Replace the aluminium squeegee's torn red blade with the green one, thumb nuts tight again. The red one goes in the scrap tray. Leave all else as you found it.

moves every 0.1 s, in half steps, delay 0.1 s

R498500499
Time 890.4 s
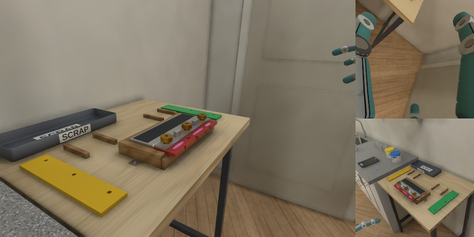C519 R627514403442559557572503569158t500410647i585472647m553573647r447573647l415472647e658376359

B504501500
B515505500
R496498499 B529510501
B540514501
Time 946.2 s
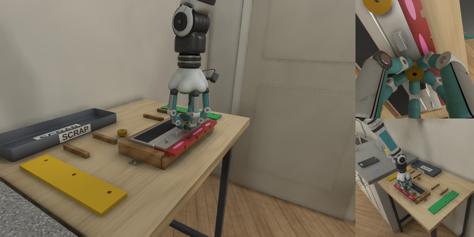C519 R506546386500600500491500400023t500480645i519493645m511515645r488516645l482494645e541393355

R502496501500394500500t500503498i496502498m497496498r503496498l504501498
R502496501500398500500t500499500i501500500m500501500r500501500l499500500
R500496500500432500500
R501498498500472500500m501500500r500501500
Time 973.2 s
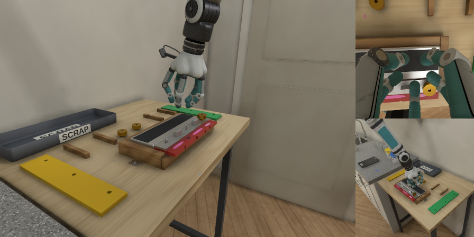C519 R506535409485598515599516494038t500473647i526491646m516522647r484522646l474491647e551388359

R559508499473582489500
R558512500476584486500
R542518499485560487500
R520524499494524494500
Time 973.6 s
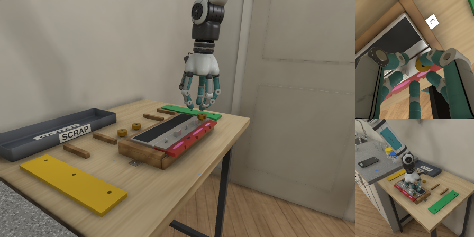C519 R518538408498600501578502437038t500473647i526491646m516522647r484522646l474491647e553391363

R507518497
hold
hold
hold
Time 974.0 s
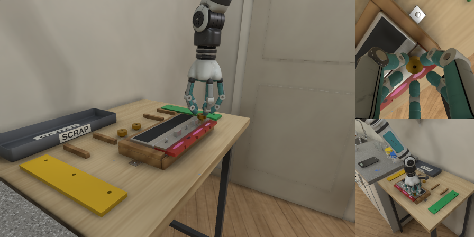C519 R520541408500600500574500433038t500473647i526491646m516522647r484522646l474491647e552393364

R501502498
R500508500500498500500
R500514500
R501516498t500502500i499500501m499498500r501499501l502501500
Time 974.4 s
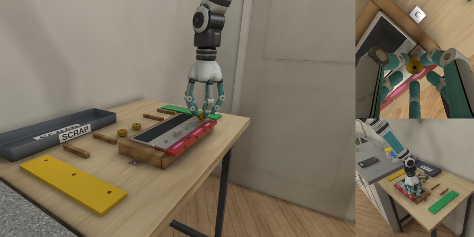C519 R519543408500600500575500434038t500473647i526491646m516522647r484522646l474491647e551394365

R502514497t500505500i496501501m497496500r503497501l505502500
R501510498t500505500i496502500m497496500r503496500l505502500
Rt500506500i494502500m496496500r504495500l506502500
Rt500503499i495502498m497497498r503496498l504501498
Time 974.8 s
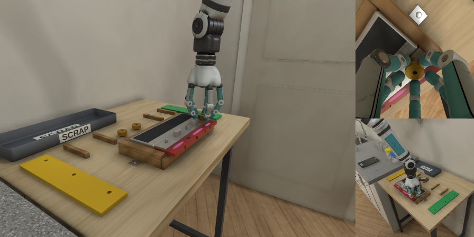C519 R519546408500600500575500434030t500477647i523493647m514519647r486519647l478493647e551396366

Rt500509496i487504494m492490494r508489494l512504494
R502498497500494500500t500513492i481506489m489484489r512484488l518506489
R501496498500456500500t500514492i481506488m489484489r512483488l518506489
R501496498500416500500t500514492i480507488m489484489r513483488l519506489
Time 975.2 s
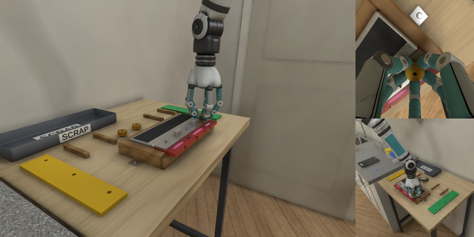C519 R519546408500600500579500439023t500480646i519493646m511516645r488516646l482494645e551396366

R501496498500398500500t500516491i478508486m487482487r514481486l521507487
R501494498500396500500t500517490i477508485m487480485r515480484l522507485
R501494498499396502500m487481486l522507486
R501496498499394502500l522506486
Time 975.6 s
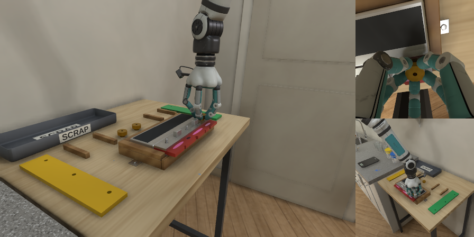C519 R519546408501600500600499500023t500481646i519493646m511516645r488516646l482495645e550396366

R501496498502394501500
R501494498502396501500
R501494498500396500500
R501494498500394500500
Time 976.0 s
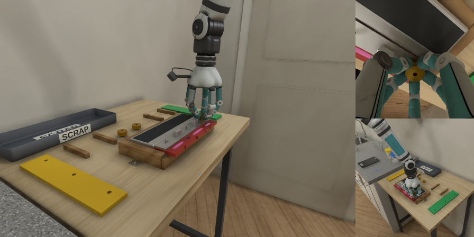C519 R519546408500600500570500571023t500481645i518493646m511516645r488516646l482495645e551396366

R501496498500394500500
R501496498500396500500
R501494498500396500500i477509485m487480486r517480485l523506486
R501494498500394500500
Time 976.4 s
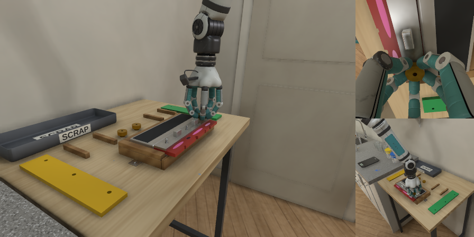C519 R520546408500600500488500599023t500481645i518493645m511516645r488516646l482495645e551396366

R501496498500394500500
R501496498500396500500
R501496498500396500500t500516491i478509486m487481487r516481485l522506487
R502496497500396500500
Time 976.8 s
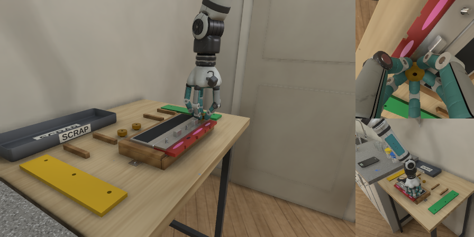C519 R519546408500600500421500561022t500481646i519493646m511516645r488516646l482494645e551396366

R502496497500394500500
R502496497498394499500i479509486m488482487r516482485l521505487
R502496497498396499500
R501496498500396500500t500515492i480508487m488483488r515483486l520505488
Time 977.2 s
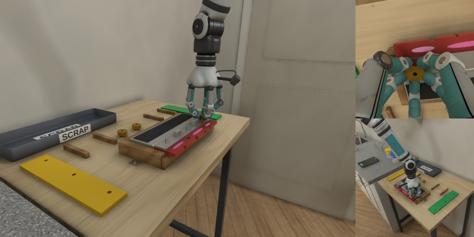C519 R520546408500600500401500486023t500481646i519493646m511516645r488516646l482494645e551396366

R501496498502394501500
R501496498500394500500
R501496498500396500500
R501496498500396500500i480508488m489483489r514483487l519505489
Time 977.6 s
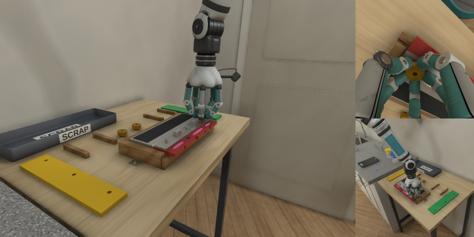C519 R519546408500600500441500419023t500480646i519493646m511516646r488516646l482494645e551396366

R501496498500394500500t500513493i482508490m490485490r513485489l517504490
R501496498500394500500t500506497i492504496m495493496r506493496l508502496
R501496498500396500500t500499500i500500499m499500500r501500500l500500501
R501496498500424500500i500500499m500501500r500501500l499500500
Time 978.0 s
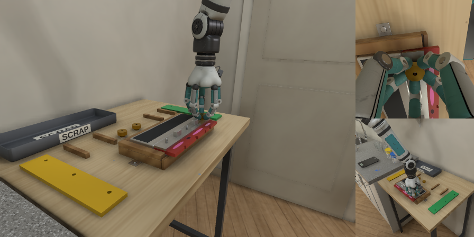C519 R519546408500600500507500400023t500480646i519493646m511516646r488516646l482494646e551396366

R501496498502466501500i500500499
Rt500500499i500500499m501500499r500500499l499500499
R503498499500500500500t500498499i501499500m501500499r499501499l498499499
Rt500496500i503499500m502502499r498502499l497499500
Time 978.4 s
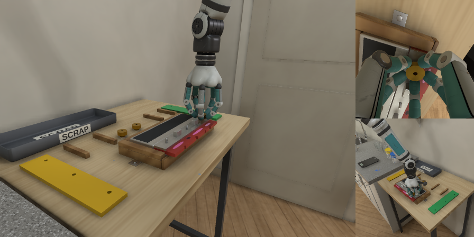C519 R519545408500600500540500408028t500478646i521493646m512518646r487518647l480494646e551396366

Ri503499500m502502499r498503499
R501498498500526500500t500499500i502499500m501501500r499502500
R502498497500568500500t500499501m502501501l498499501
R502498497500594500500i501500501m501501501l497499501
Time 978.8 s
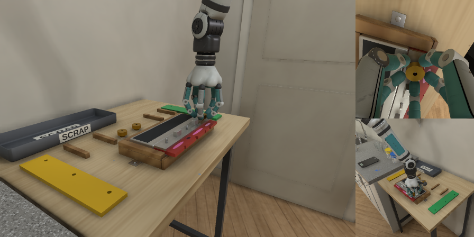C519 R519545408500600500526500403033t500475646i523492646m514520645r485520646l478493646e551396366

R501498498500602500500m501501501r499501501
R501498498500604500500t500499500i501500501
R501498498500606500500i501500500
R501498498502606501500
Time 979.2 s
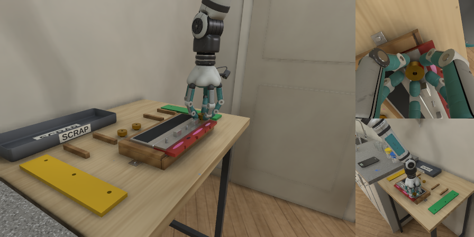C519 R519546408500600500460500408036t500474647i524492647m515521646r484521647l475492647e551396366

R501498498500604500500
R501498498500604500500
R503498499500606500500
R503498499500604500500
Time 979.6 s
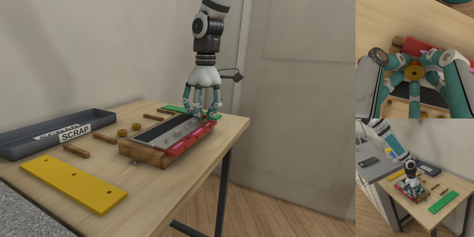C519 R519546408500600500403500474036t500473647i525492646m515521646r484521647l475492647e551396366

R501498498500604500500
R501498498500604500500
R502498497500606500500
R502498497500606500500
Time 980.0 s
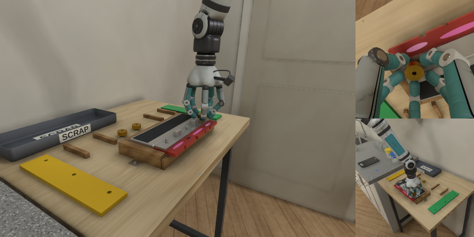C519 R519546408500600500409500542036t500473647i525492646m515521646r484521647l475492647e551396366

R501498498500604500500
R501498498500604500500
R503498499500604500500
R503498499500604500500
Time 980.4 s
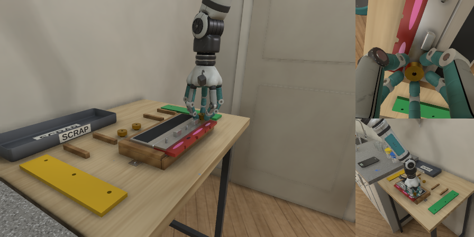C519 R519546408500600500476500597036t500473647i525492646m515521646r484521647l475492647e551396366

R501498498500606500500
R501498498500606500500
R501498498500604500500
R501498498500604500500
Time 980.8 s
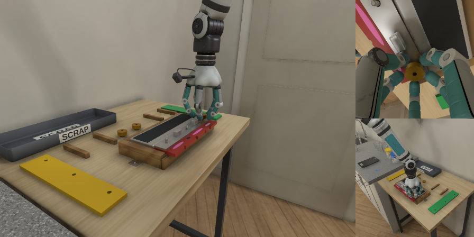C519 R519546408500600500545500590036t500473647i525492646m515521646r484521647l475492647e551396366

R501498498500604500500
R501498498501604498500
R503498499501606498500
R501498498502606501500
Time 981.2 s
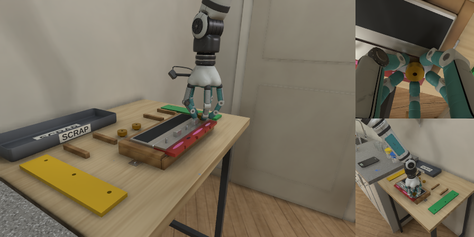C519 R519546408501600500598500522036t500473647i525492646m515521646r484521647l475492647e551396366

R501498498502604501500t500503500i498501500m499498500r502498500l503501500
R501498498500604500500t500505500i496502500m497496500r503496500l505502500
R501498498500592500500t500505500r503496500
R504498498500554500500t500505500i496501500m497496500r503496500l504502500
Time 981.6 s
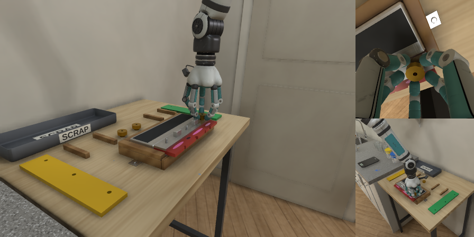C519 R519546408500600500584500446030t500477647i523493646m514519647r486519647l478493647e551396366

R502498497500506500500t500502499i498501499m498498499r502497499l503501499
R501498498500450500500t500505497i492502496m495493495r505493495l509503495
R501498498500410500500t500509495i487504493m491488492r509489492l515505492
R501496498500396500500t500509495i486503492m491488492r509489492l514505492
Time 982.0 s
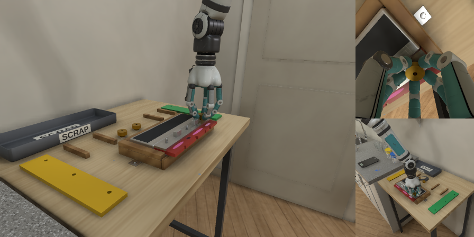C519 R519546408500600500590500456024t500480646i521494646m512516646r488516646l481494646e551396366

R501496498502396501500t500510494i484504491m491487491r510489492l516505491
R501496498502396501500
R501494498500394500500i485503492
R501494498500394500500t500510495
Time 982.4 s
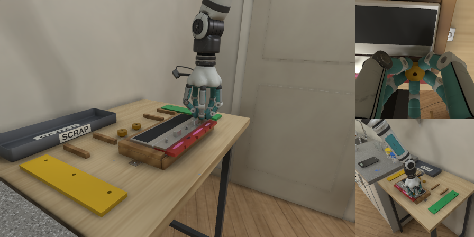C519 R519546408500600500594500533023t500481645i520495645m512516645r488515645l481494646e551396366

R501496498500396500500
R501496498500396500500
R501496498500394500500
R501494498500394500500
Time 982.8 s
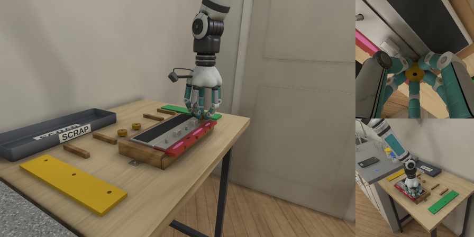C519 R519546408500600500542500591023t500481645i520495645m512516645r488515645l481494646e551396366

R501494498500396500500i484502492r511489492
R501496498500396500500
R501496498500396500500
R501496498500394500500
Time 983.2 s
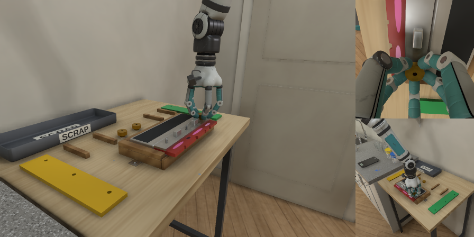C519 R519546408500600500465500594023t500481645i520494645m512516645r488515645l481494646e551396366

R501496498500394500500
R502494497500396500500
R502494497500396500500
R501496498500394500500
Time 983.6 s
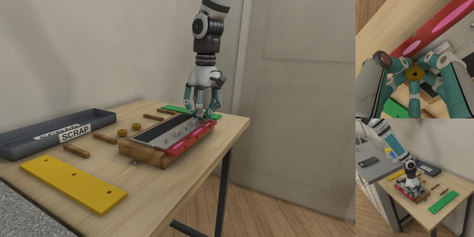C519 R519546408500600500409500541023t500480645i520494645m512515645r488515645l481494646e551396366

R501496498500394500500
R501494498500396500500i484502492r510490493
R501496498500396500500
R501496498500394500500
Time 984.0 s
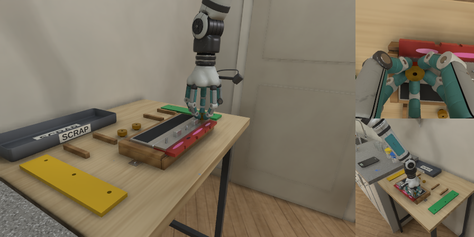C519 R519546408500600500407500463023t500480645i520494645m512515645r489515645l481494646e551396366

R501494498500394500500
R501496498500396500500
R501496498500396500500
R504494498500394500500t500508496i487501493m493490494r508492494l513503493
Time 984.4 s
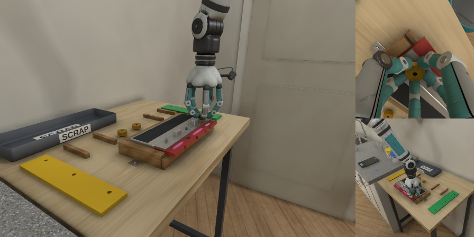C519 R519546408500600500461500408023t500480645i520494645m512515645r489515645l481494646e551396366

R503496499500394500500t500503499i495501498m497496498r503497498l505501498
R503496499500398500500t500499500i501500500m500501500r500501500l499500500
R501496498500432500500
R501496498500474500500t500499500m501500500r500501500
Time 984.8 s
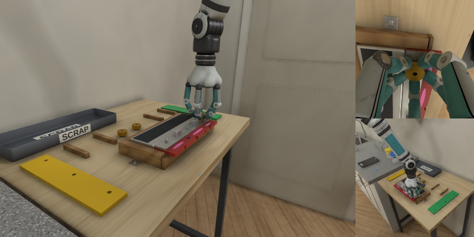C519 R519545408500600500535500406026t500479646i521494646m513517646r487516646l480494646e551396366

Ri500499500l499500500
Rt500497500i502499500m502501500r499502500l498499500
Ri502498499m502502499r499502499
hold
R501498498500522500500i501499500m501502500r498502500l497499500
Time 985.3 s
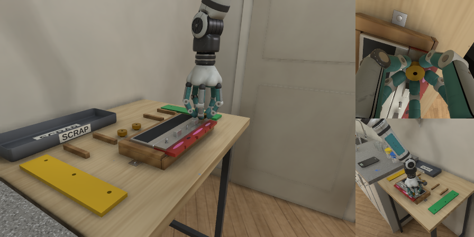C519 R519545408501600500540500408030t500476646i523492645m514518646r486518646l478493646e551395366

R501498498500564500500t500498500i501500501m501502501r498502501
R501498498500592500500i501500501r499502501
R504498498502602501500t500498501i501500501m500502501r499502501
R504498498502604501500
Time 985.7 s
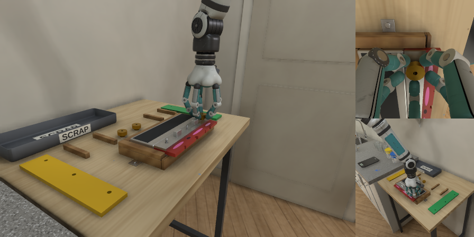C519 R519545408501600500500500400034t500475646i524492646m515520646r485520646l476492646e551396366

R501498498500604500500
R501498498500606500500l499500500
R501500498500606500500
R501498498500604500500
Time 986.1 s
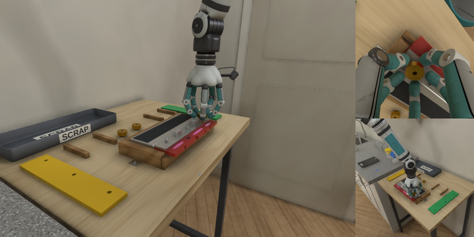C519 R519545408500600500422500438036t500473647i525492647m515521647r484521646l475492646e551395366

R501498498500604500500
R501498498500604500500
R501498498500604500500
R501498498500606500500
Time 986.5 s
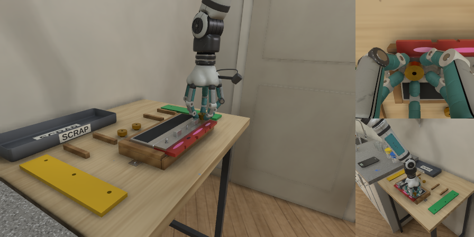C519 R519545408500600500400500502036t500473647i525492647m515521647r484521646l475492646e551396366

R501498498500606500500
R503498499500604500500
R503498499500604500500
R501498498500604500500
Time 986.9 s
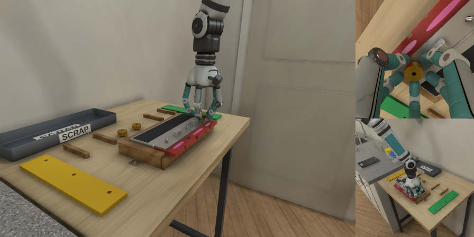C519 R519545408500600500431500573036t500473647i525492647m515521647r484521646l475492646e551396366

R501498498500604500500
R501498498500606500500
R504498498501606498500
R504498498501604498500
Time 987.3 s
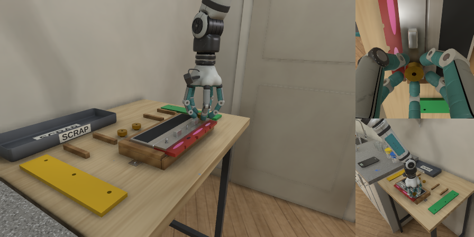C519 R519545408500600499514501599036t500473647i525492647m515521647r484521646l475492646e551396366

R501498498502604501500
R501498498502604501500
R501498498500604500500
R501498498500606500500
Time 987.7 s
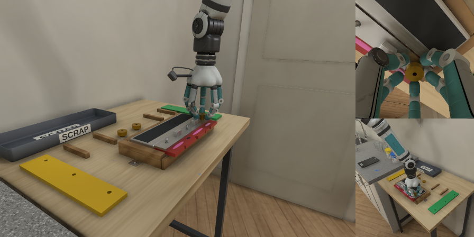C519 R520545408500600500580500559036t500473647i525492647m515521647r484521646l475492646e551396366

R501498498500606500500
R501498498500604500500
R501498498500604500500t500503500i498501500m499498500r501498500l502500500
R501498498500604500500t500505500i495502500m497496500r503496500l504501500
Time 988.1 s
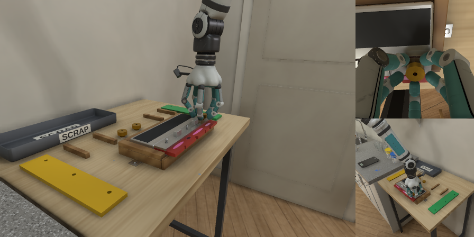C519 R519545408500600500600500494036t500473647i525492647m515521647r484521646l475492646e551396366

R503498499501594498500t500505500
R503498499501558498500t500505500i495502500m497496500r503496500l504501500
R501498498502512501500t500501500i499500500m499499500r501499500l502500500
R501498498502456501500t500503498i495501497m497495497r503496497l504501498
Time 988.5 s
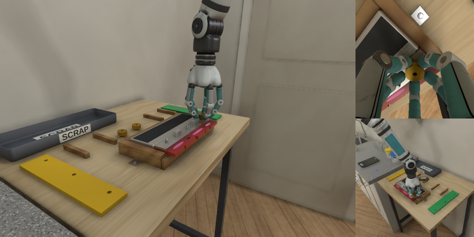C519 R520545408500600500576499435028t500479647i521494647m513518647r487518647l478493646e551396366

R502498497500414500500t500507496i490503494m493490494r506491494l509503495
R501498498500398500500t500510494i486504492m491487491r509488492l513505492
R501496498500394500500t500511494i484505491m490486490r510487491l514506491
R501496498500394500500i485504492m490487491
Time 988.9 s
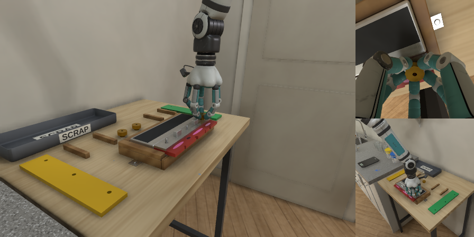C519 R519546408500600500598500482024t500481646i519494645m512516646r488516645l481492645e551396366

R501496498500396500500l513507493
R501494498500396500500
R501494498500394500500i485503492r511488492
R501496498499394502500
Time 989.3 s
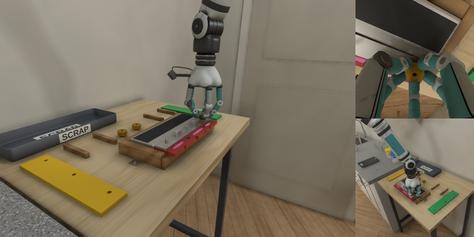C519 R519546408500600500576500566023t500481645i518495645m511516646r488515645l481492645e551396366

R501496498499396502500
R501496498500396500500
R501496498500394500500
R501496498500394500500l513508492
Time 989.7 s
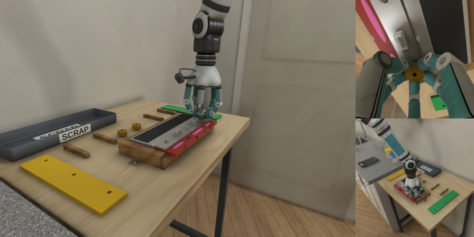C519 R519546408500600500516500599023t500481645i518495645m511516645r488516645l481492645e551396366

R501496498500396500500
R501494498500396500500
R501496498500396500500
R501496498500394500500
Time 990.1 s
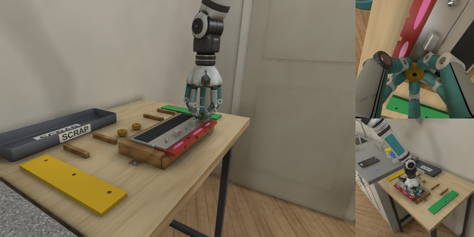C519 R519545408500600500441500580023t500481645i518494645m512516646r488516646l481493645e551396366

R501494498500394500500
R501496498500396500500
R501496498500396500500
R501496498499394502500
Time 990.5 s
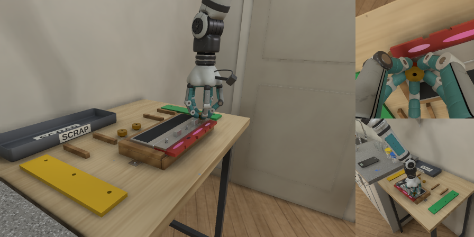C519 R520545408500600500400500504023t500481645i518494645m512516645r488516645l481493645e551396366

R501496498499394502500
R501496498500396500500
R501496498500396500500
R501496498500394500500
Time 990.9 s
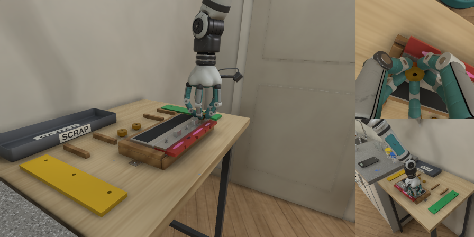C519 R520545408500600500427500431023t500481645i518494645m512516646r488516645l481493645e551396366

R501496498502394501500
R499496497502396501500t500508496i487502493m491490493r509490493l511507493
R499496497500396500500t500504498i494501497m496496497r504496497l505503497
R502496497500396500500t500499500i500501500m500501500r499500500l499500500
